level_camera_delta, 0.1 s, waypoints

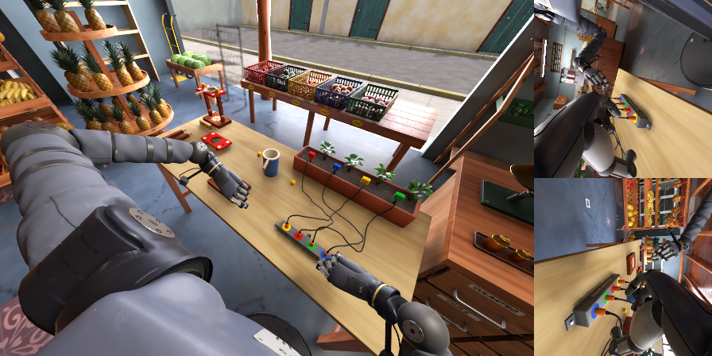R 206 565 179, 14 71 69, -96 -7 27, 36, tips 15 12 113, 15 83 115, 7 43 72, -10 41 61, -22 40 56. L -87 522 392, 51 84 18, -47 10 87, 38, tips 15 -10 114, 15 -84 115, 7 -44 74, -10 -40 66, -21 -39 59. Base. Camera 1477, 0 73 69, 100 0 0

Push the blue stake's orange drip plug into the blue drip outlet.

R504487486486504506502t499499501i500501501m499500502r500499504l501499503 L501500500500500500499t499500500i500500500m500500500l500500500 B500500500
